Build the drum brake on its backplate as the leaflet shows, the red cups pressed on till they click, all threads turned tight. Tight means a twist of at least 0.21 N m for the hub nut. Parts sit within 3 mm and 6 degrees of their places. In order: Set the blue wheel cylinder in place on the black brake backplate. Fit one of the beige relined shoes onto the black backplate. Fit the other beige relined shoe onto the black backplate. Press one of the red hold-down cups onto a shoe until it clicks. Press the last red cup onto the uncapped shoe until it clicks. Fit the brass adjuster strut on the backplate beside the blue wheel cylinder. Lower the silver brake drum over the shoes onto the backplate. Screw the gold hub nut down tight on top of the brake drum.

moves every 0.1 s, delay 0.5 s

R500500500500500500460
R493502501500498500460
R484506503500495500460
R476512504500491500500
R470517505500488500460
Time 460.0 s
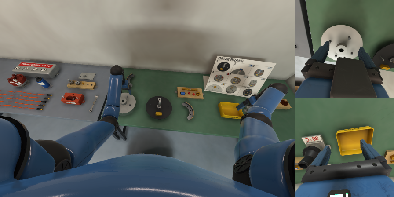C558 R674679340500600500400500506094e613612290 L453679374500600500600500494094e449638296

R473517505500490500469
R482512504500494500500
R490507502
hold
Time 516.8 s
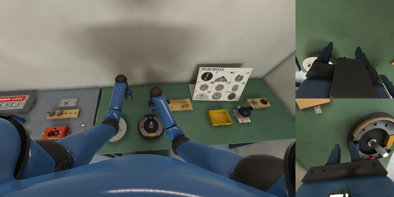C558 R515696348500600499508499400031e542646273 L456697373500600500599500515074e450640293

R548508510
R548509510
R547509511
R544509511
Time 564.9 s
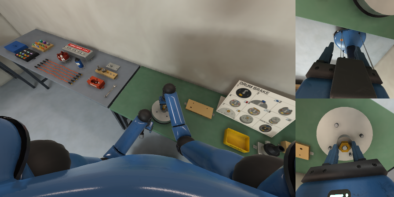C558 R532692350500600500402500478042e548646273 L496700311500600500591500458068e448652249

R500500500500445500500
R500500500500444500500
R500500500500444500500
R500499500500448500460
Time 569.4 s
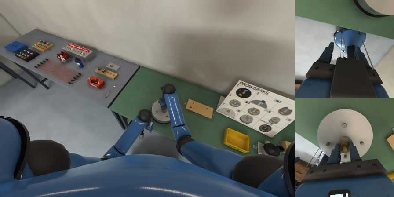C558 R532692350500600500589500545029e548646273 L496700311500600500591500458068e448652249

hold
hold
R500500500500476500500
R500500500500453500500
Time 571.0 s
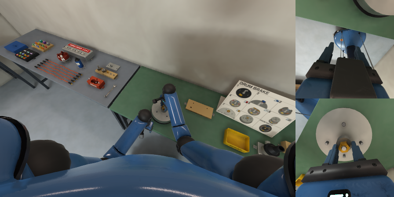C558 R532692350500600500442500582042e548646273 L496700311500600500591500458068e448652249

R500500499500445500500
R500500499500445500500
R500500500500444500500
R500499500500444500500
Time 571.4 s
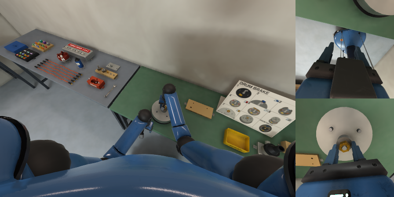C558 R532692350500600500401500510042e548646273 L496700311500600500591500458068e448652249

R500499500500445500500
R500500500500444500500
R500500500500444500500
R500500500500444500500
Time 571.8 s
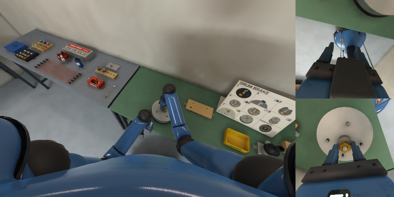C558 R532692350500600500427500431042e548646273 L496700311500600500591500458068e448652249

R500500500500445500500
R500499500501448500460
R500499500501462500460
R500500500500479500460
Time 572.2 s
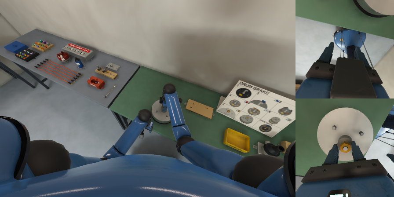C558 R532692350500600500504500400042e548646273 L496700311500600500591500458068e448652249

R500500500500491500500
R500500500500498500463
hold
hold
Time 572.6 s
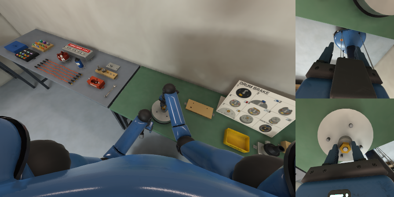C558 R532692350500600500574500433042e548646273 L496700311500600500591500458068e448652249

hold
hold
R499500500500524500500
R499500500500548500500
R499500501500555500500
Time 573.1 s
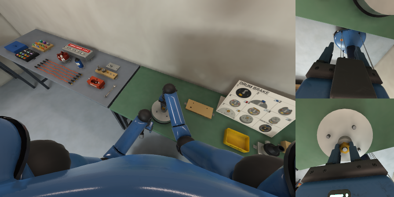C558 R532692350500600500582500443029e548646274 L496700311500600500591500458068e447652249

R499500501500557500500
R499500501500557500500
R499500502500557500500
R499500502500556500500
R499500502500557500500
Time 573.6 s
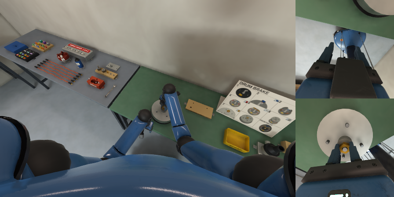C558 R532692350500600500549500413029e548646273 L496700311500600500591500458068e447652249

R499500503500557500500
R499500503500557500500
R499500503500557500500
R499500503500556500500
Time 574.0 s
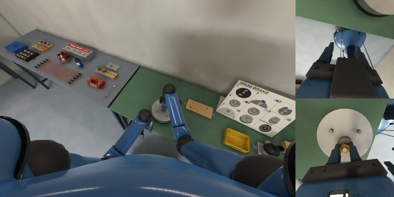C558 R532692350500600500466500406029e548646273 L496700311500600500591500458068e447652249

R500500504500556500500
R500500504500557500500
R500500504500557500500
R501500504500556500500
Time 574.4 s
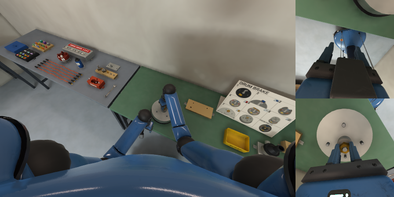C558 R532692350500600500407500465029e548647273 L496700311500600500591500458068e448652249

R501500503500557500500
R501500503500557500500
R502500503500557500500
R502500503500557500500
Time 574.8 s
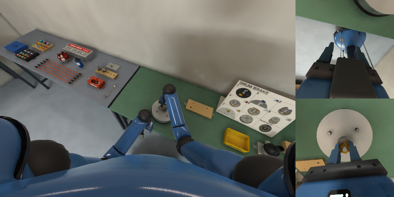C558 R532692350500600500412500547029e548647273 L496700311500600500591500458068e448652250

R502500502500557500500
R502500502500557500500
R502500501500557500500
R502500501500554500513
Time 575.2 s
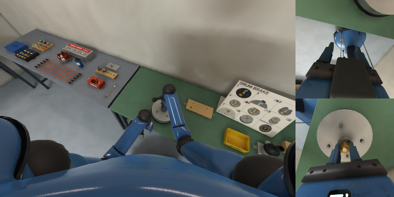C558 R532692350500600500477500597029e548647273 L496700311500600500591500458068e448652249

R501500501500538500500
R501500501500521500500
R501500500500510500500
hold
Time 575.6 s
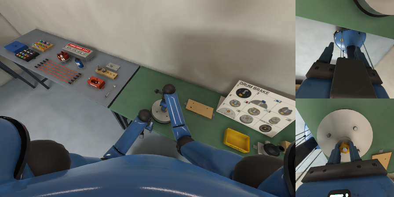C558 R532692350500600500559500581029e548646273 L496700311500600500591500458068e448652249

hold
R500499500
hold
hold
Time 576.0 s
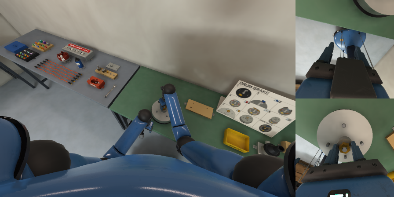C558 R532692351500600500590500544042e548646273 L496700311500600500591500458068e448652249

hold
R500500500499476500500
R500500500499452500500
R500500500500445500500
R500500500500445500500
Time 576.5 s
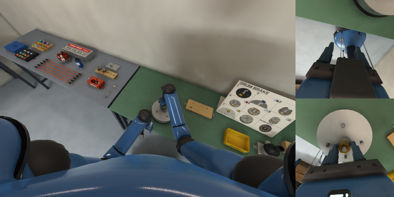C558 R532692350500600500591500542042e548646273 L496700311500600500591500458068e448652249

R500499499500445500500
R500499500500444500500
R500500500500444500500
R500500500500444501500
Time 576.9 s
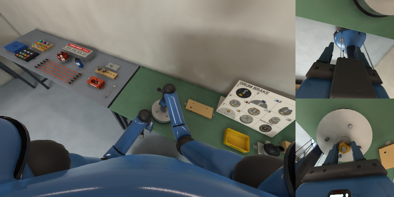C558 R532692350500600499562500579042e548646273 L496700311500600500591500458068e448652249

R500500500500445500500
R500500500500445500500
R500500499500445500500
R500500499500444500500
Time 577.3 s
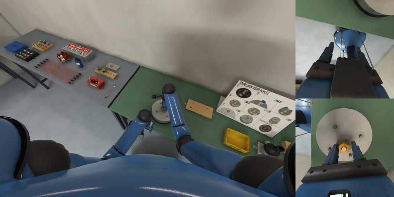C558 R532692351501600500481500598042e548646273 L496700311500600500591500458068e448652249

R500500500500444500500
R500499500500445500500
R500499500500445500500
R500500500500444500500
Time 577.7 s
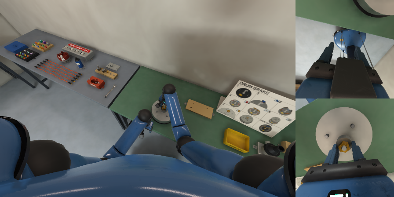C558 R532692350500600500414500551042e548646273 L496700311500600500591500458068e448652249

R500500500500444500500
R500500500500445500500
R500500500500445500500
R500499500500444500500
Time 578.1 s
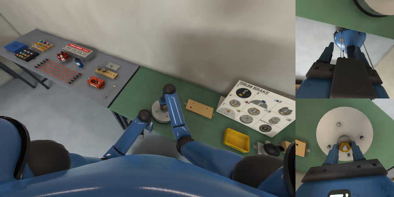C558 R532692350500600500405500468042e548646273 L496700311500600500591500458068e448652249

R500499500501444500500
R500500500501444500500
R500500499500445499500
R500500499500448500460
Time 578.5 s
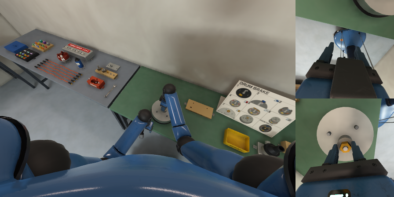C558 R532692350499600500462500408042e548646273 L496700311500600500591500458068e448652249

R500500500500462500460
R500500500500480500460
R500499500500492500460
hold
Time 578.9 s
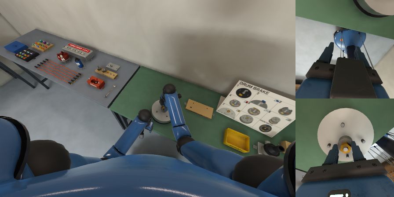C558 R532692350500600500545500411042e548646273 L496700311500600500591500458068e448652249

hold
hold
hold
R499499500500523500500
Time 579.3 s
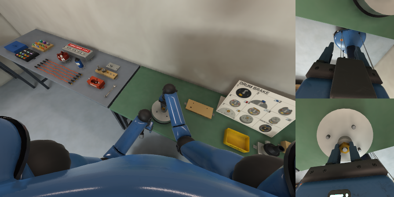C558 R532693350500600500581500442029e548646273 L496700311500600500591500458068e448652249

R499499500500547500500
R499499501500555500500
R499499501500556500500
R499499501500556500500
R499499502500557500500
